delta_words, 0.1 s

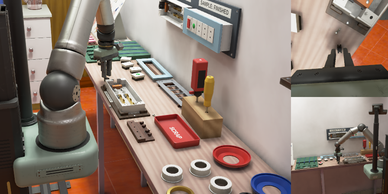R -154 584 1569, 0 100 0, -62 0 -79, 20. Base. Camera 619, 1 40 92, 100 -3 0

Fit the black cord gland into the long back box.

R right 1 down 13 near 1 tipaway 0 B500500500
